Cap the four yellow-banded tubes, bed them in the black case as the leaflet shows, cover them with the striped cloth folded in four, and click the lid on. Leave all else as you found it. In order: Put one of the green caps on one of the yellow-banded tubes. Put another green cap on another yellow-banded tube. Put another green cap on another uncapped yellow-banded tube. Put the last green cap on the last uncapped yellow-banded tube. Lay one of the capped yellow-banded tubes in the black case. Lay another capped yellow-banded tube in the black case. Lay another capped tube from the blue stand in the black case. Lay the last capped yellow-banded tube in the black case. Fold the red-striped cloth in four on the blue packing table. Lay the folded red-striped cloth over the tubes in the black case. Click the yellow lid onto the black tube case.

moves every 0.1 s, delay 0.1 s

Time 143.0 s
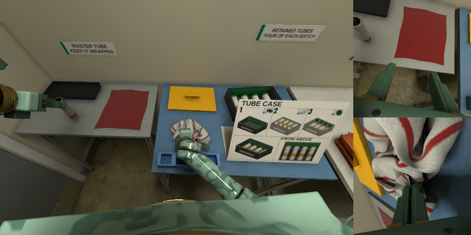C554 R508662339497571571504571430002e558614248 L399592329507582557599500487053e360545234

R500479500500491500500e508501494
R501472500500488500500e515500498
R501470501500487500500
R501469501501486500500
R501468501501486500500
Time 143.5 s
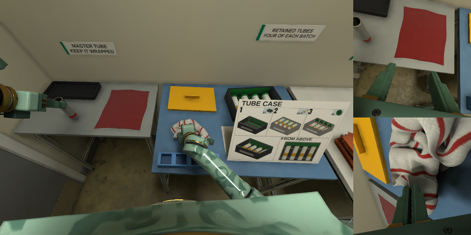C554 R508652339485571569515571431002e563614247 L399591329507582557599500487053e360545234

R502467500500485500500e525494515
R503466500500485499500e526492518
R505466501500486499500
R505466501500487499500
R505465501500487499500
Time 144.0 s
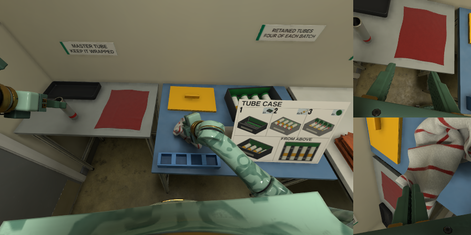C554 R509635340469571564533571437002e575611254 L399592329507582557599500487053e360545234

R506464502500487498500
R507463502500487497500e518486527
R508463502499488496500e515484529
R508462502498490494500e511483531
R507461502498491493500e511477536
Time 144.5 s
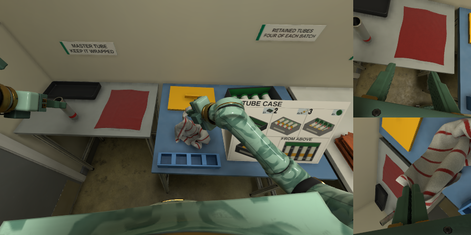C554 R513616340458573555549569447002e584604266 L399592329507582557599500487053e360545234

R507462501498491492500e510474538
R508462501497492491500 L502500500500501500500
R507463501497492491500 L511504502501505499500
R506463501498492490500 L523508504502510498500
R506463501498493489500 L537514507502516498500
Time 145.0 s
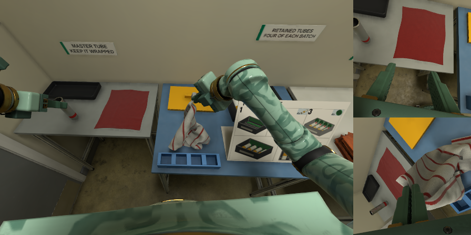C554 R516597341462580546566559453002e589592284 L401592329509582557599500485053e360546235

R506463502498494489500 L547517508503521497500
R506464502498494489500 L552519509503523497500
R504465501498494489500e499455529 L553519509504523496500
R504466500499494488500e497455525 L554519509504524496500
R503467500499494489500e500451521 L553520508503524496500
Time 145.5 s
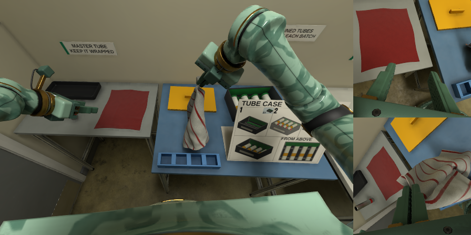C554 R519578341473588540581543461002e590570301 L425601333534578553587496450053e366563244

R503469500499494489500e503448517 L553519507504523496500
R503471500499495489500e500447514 L553519507504523496500
R502472499500495490500e500449509 L552519507504523497500
R500472499500496490500e498450506 L552519507503524497500
R501473499499496490500e494454504 L551519506503524496500
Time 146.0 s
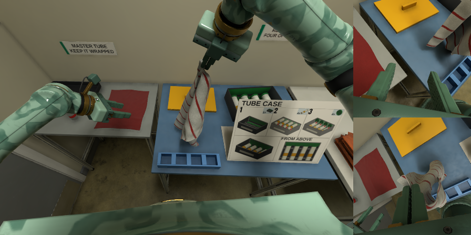C554 R520562342488592537592525469002e590544309 L453612337559572538558496418053e380580257

R501474500499496490500e492457502 L551519506504523496500
R501475500500495490500e493459499 L550519506504522496500
R500474499500496491500e492460497 L548518505503522497500
R500476499500496491500e491464496 L538515503503518498500
R501479499500496492500e491471496 L526509502502512498500
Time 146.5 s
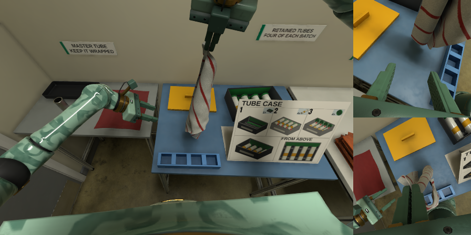C554 R521549342502594535597508476002e586521310 L479622341574566513518498402053e400588273

R500487499500498495500e495483497 L513505501501506499500
Re498492498
R500499500
hold
hold
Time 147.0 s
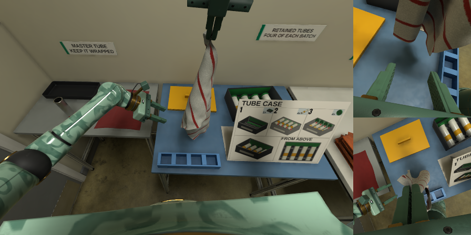C554 R521543342508593535598500479002e584513308 L487625341577564505506500400053e407589277

hold
hold
L499500500
hold
hold
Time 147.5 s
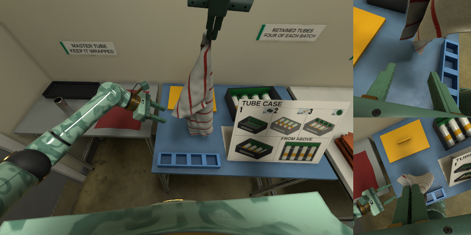C554 R521543342507593535598500479002e584513308 L486625341577564505507500400053e407589277

hold
hold
hold
hold
hold
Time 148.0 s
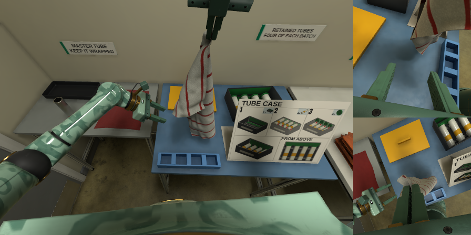C554 R521543342507593535598500479002e584513308 L486625342577564505507500400053e407589277

hold
hold
hold
hold
hold
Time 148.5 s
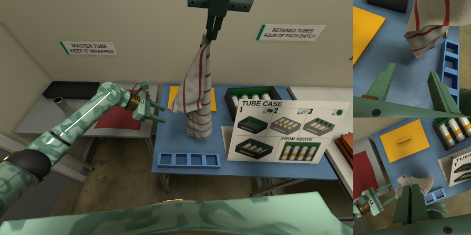C554 R521543342507593535598500479002e584513308 L486625342576564505507500400053e407589277

hold
hold
hold
hold
hold
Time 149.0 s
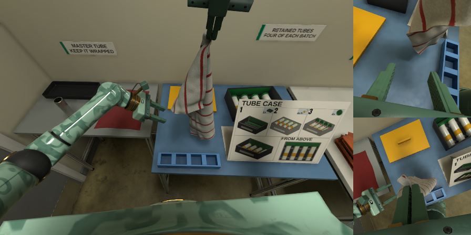C554 R521543342507593535598500479002e584513308 L486625342576564505507500400053e407589277

hold
hold
hold
hold
hold
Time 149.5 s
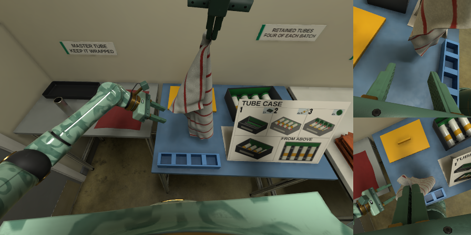C554 R521543342507593535598500479002e584513308 L486625342577564505507500400053e407589277

hold
hold
hold
hold
hold
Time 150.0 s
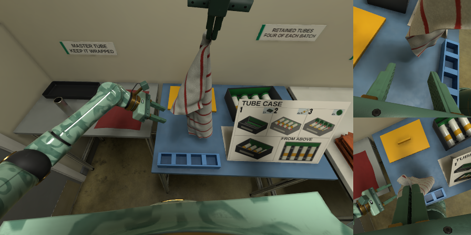C554 R521543342507593535598500479002e584513308 L486625342576564505507500400053e407589277

hold
hold
hold
hold
hold
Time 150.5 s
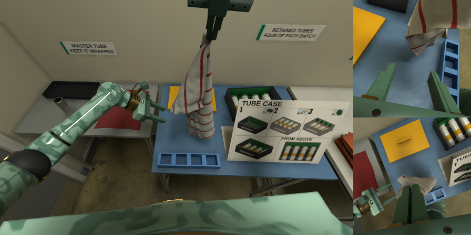C554 R521543342507593535598500479002e584513308 L486625342576564505507500400053e407589277

hold
hold
hold
hold
hold
hold
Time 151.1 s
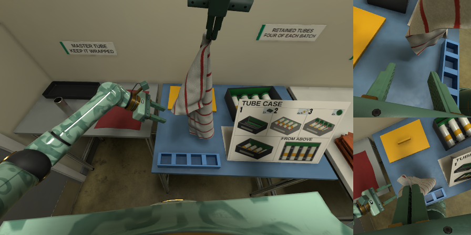C554 R521543342507593535598500479002e584513308 L486625342576564505507500400053e407589277

hold
hold
hold
hold
hold
R500499499500493500500
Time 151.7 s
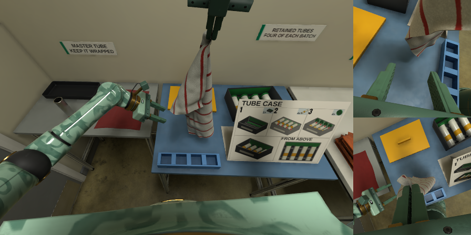C554 R521543342507593535598500479002e584513308 L486625342576564505507500400053e407589277

R500499499500486500500
R501500500500484500500
R501500500500484500500
R500499500500484500500e504518503
R499499499500483500500
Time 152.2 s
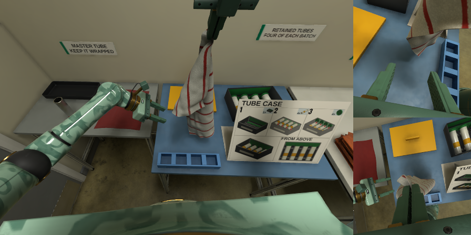C554 R521543342499593536600500503002e586518309 L486625342576564505507500400053e407589277

R500500499500483500500
R500500499501484500500 L500500499
R500499500501484500500
R500499500500484500500
R500500500500484500500
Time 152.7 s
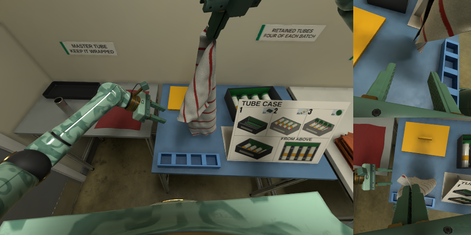C554 R521543342488593534594500533002e588526310 L486625341576564505507500400053e407590277

R500500499500483500500e504507499
R500499499500483500500
R500499499500484500500
R500500499500484500500
R500500500500484500500
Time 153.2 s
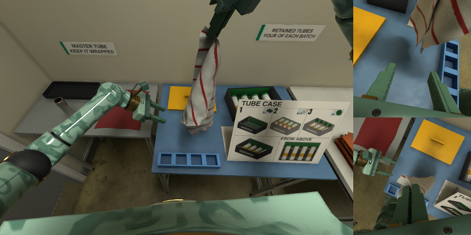C554 R521543342479593529580500560002e590531310 L486625341576564505507500400053e407590277

R500499500500484500500
R500499499501483500500e500504500
R500499499501483500500
R500499499500484501500
R500500500500484501500
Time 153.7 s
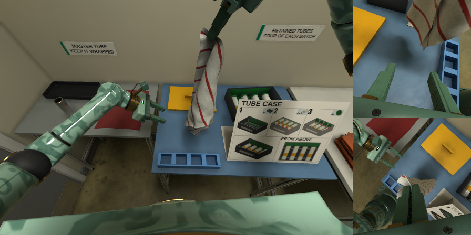C554 R521543342471593521559500581002e590535310 L486625342576564505507500400053e407590277

R500500500500484500500
R500499500500484500500e500498500
R500499499501484500500
R500499499501484500500e500499500
R500500499500484500500e500496500
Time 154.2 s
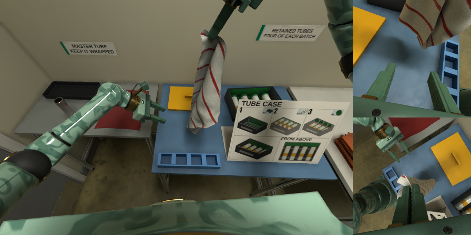C554 R521543342466593512533500595002e590537310 L486625342576564505507500400053e407590277

R500499500500490500500
hold
hold
hold
hold
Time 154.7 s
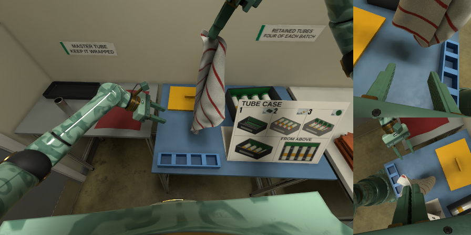C554 R521543342465593508521500598002e590536310 L486625342576564505507500400053e407590277

hold
hold
hold
hold
hold
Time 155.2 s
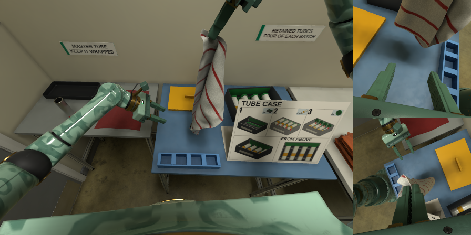C554 R521543342465593508521500598002e590536310 L486625342576564505507500400053e407590277

hold
hold
hold
hold
hold
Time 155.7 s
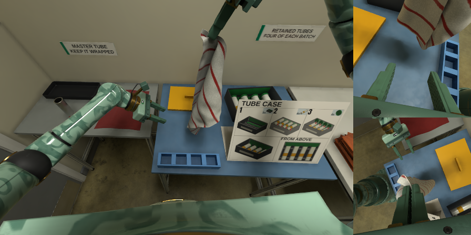C554 R521543342465593508521500598002e590536310 L486625342576564505507500400053e407590277

hold
hold
hold
hold
hold
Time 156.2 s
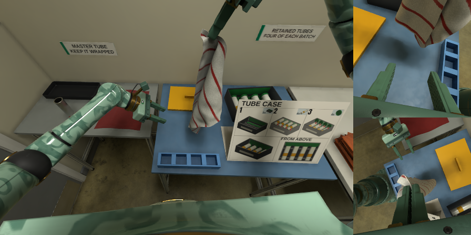C554 R521543342465593508521500598002e590536310 L486625342576564505507500400053e407590277

hold
hold
hold
hold
hold
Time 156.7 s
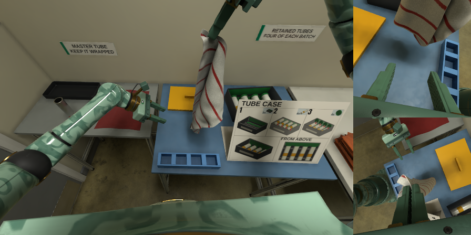C554 R521543342465593508521500598002e590536310 L486625342576564505507500400053e407590277

hold
hold
hold
hold
hold
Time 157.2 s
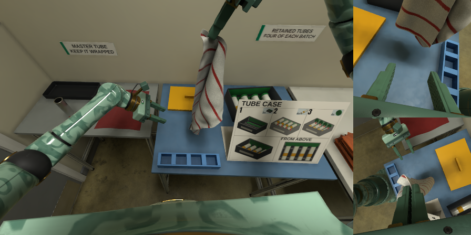C554 R521543342465593508521500598002e590536310 L486625342576564505507500400053e407590277

hold
hold
hold
hold
hold
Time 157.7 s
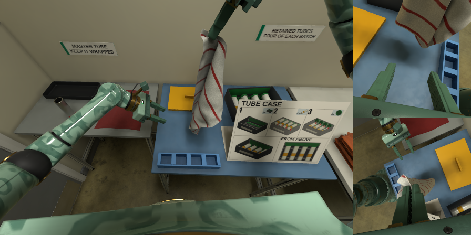C554 R521543342465593508521500598002e590536310 L486625342576564505507500400053e407590277

hold
hold
hold
hold
R497500497500494499500 L499500499500502501500
R495501495500488498500e496495502 L497500499500504501500
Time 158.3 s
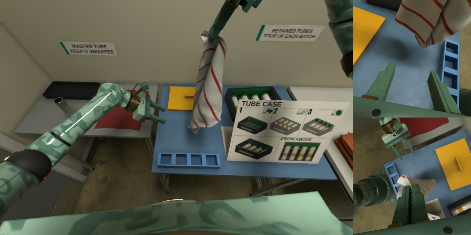C554 R521543342465593508521500598002e590536310 L486625342576564505507500400053e407590277

R494501494500486497500e495491502 L496501498500505502500
R495501494500487497500e495491502 L496502498501506502500
R495501494500487497500e496491501 L495502498501508503500
R495502494500486497500e496490501 L494503497500510504500
R494501494500486497500 L493502497501511504500
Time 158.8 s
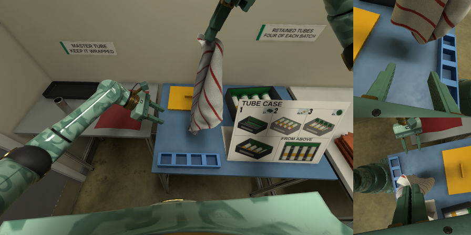C554 R518544339469595500499500600002e587532311 L484626341574567498497501400053e408588279

R494501495501486497500 L492504496501511504500
R494501495501486497500e494490501 L492503497500511504500
R494501494501486497500 L493503498500510504500
R495501494501487498500 L495503498501508503500
R495502494501487498500e494493501 L496503497500506503500e502500502
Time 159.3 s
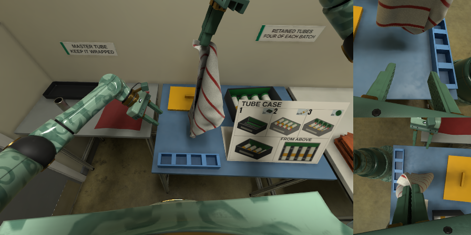C554 R515545337475597493473500596002e584528312 L480629340568572485477500403053e410584284

R494501494501487497500e494491501 L496501498500505502500e502500505
R494501494502486497500e492489501 L497500499500504502500
R494501494502486498500e495491500
R495501494502486498500
R495501494502487498500 L500500499
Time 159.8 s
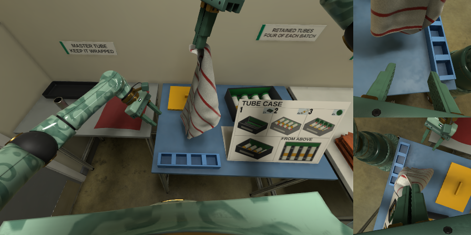C554 R512546334481598490452500588002e581523312 L478628339564574479470500405053e411582286

R494502494502487497500e494493500
R494501494502486497500e493492500
R495501494502486498500e494493500
R495501494502486498500e494494500
R495501495502486498500e493493500
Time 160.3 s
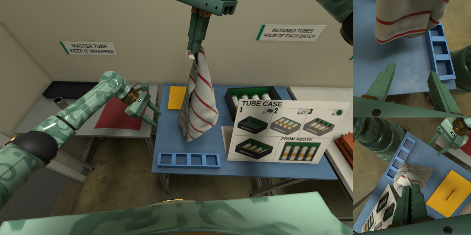C554 R509547331489599489430500571002e577520312 L478629339564574479470500405053e411583286

R494502494502487498500e494495500
R494501494503487499500e494494500
R494501494503486499500e494495500
R495501495502487499500e494500501
R497501497502492499500
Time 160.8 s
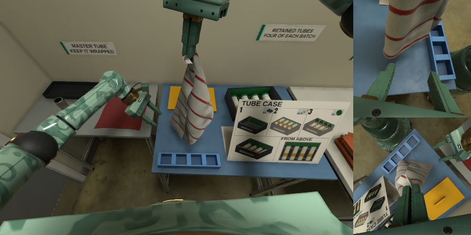C554 R506548329495599491414500552002e573517312 L478629339564574479470500405053e411583286

R499500498
hold
hold
hold
hold
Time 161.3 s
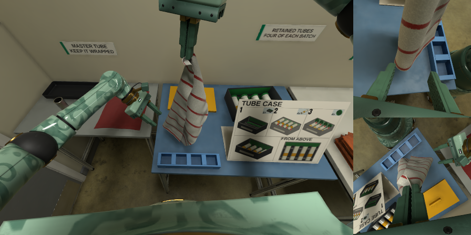C554 R505548328496600493411500546002e572517313 L478629339564574479470500405053e411583286

hold
hold
hold
hold
hold
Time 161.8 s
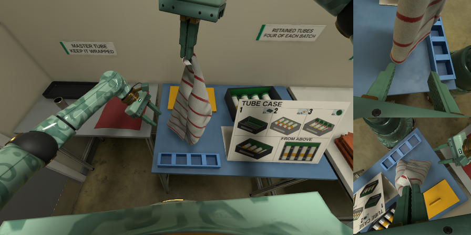C554 R505548328496600493411500546002e572517313 L478629339564574479470500405053e411583286

hold
hold
hold
hold
hold
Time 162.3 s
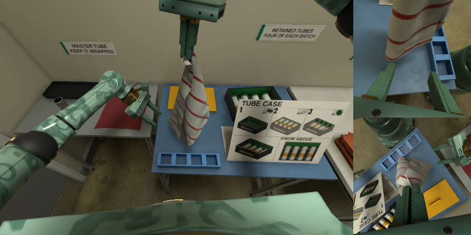C554 R505548328496600493411500546002e572517313 L478629339564574479470500405053e411583286

hold
hold
hold
hold
hold
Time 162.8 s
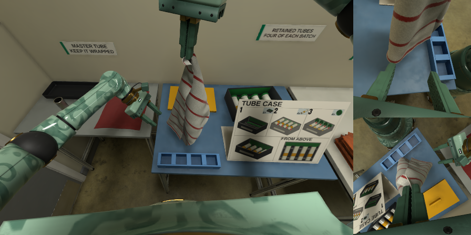C554 R505548328496600493411500546002e572517313 L478629339564574479470500405053e411583286

hold
hold
hold
hold
hold
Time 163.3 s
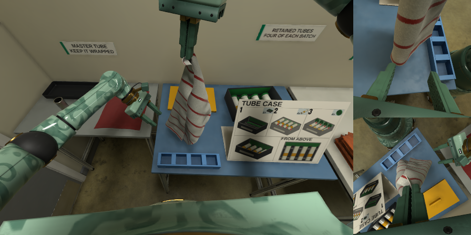C554 R505548328496600493411500546002e572517313 L478629339564574479470500405053e411583286

hold
hold
hold
hold
hold
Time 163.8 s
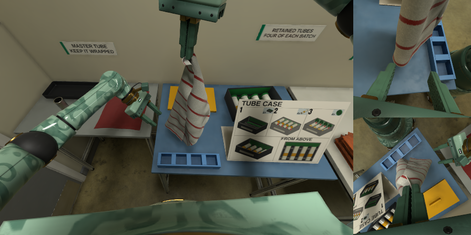C554 R505548328496600493411500546002e572517313 L478629339564574479470500405053e411583286

hold
hold
hold
hold
hold
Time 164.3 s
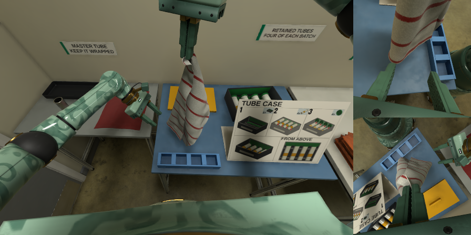C554 R505548328496600493411500546002e572517313 L478629339564574479470500405053e411583286

hold
hold
hold
hold
hold
R501500500500497500500 L500499501501502500500
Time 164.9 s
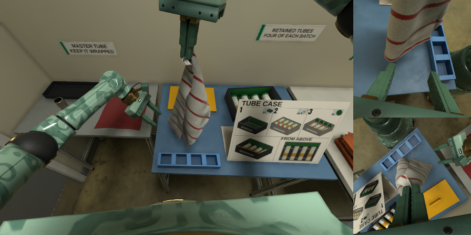C554 R505548328496600493411500546002e572517313 L478629339564574479470500405053e411583286

R502500500500495500500e502498499 L499498503501504501500
R502500500500494501500e502497499 L499497504501505502500
R503499500500494501500 L499497504501506502500
R503499500500494501500 L499497505501507502500
R502499501501494500500 L498497506501507502500
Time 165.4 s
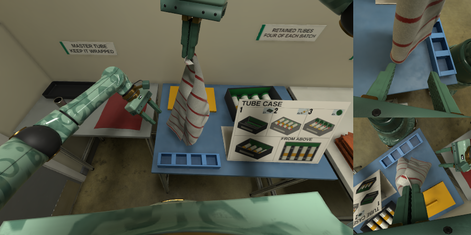C554 R506548328496600492407499538002e573517312 L478628341560576475462500408053e414580288

R502500501501494500500 L498496506501506502500
R502500500500494500500 L498497504501505502500
R503499500500494501500e503498499 L499497503501504502500
R503499500500494501500 L499498502501504502500
R503499500501494501500
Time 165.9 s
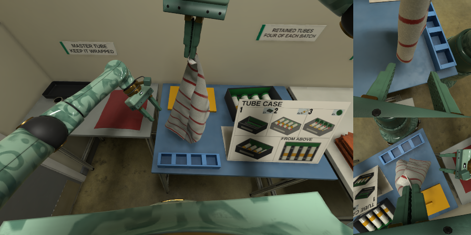C554 R508548329496600492404498527002e574517312 L477626344555578471453500412053e419577293

R502500500501494500500e501496499
R502500500500494500500 L500500500
R502499500500494500500
R502500500500494501500
R502500500501493501500
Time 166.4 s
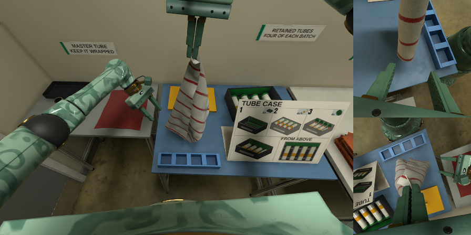C554 R509548329496600492401498516002e575517312 L477626344554579470452500413053e420576294

R503499500501494500500
R503499500500494500500
R502499500500494501500e502497499
R502500501500494501500
R503499501501494500500
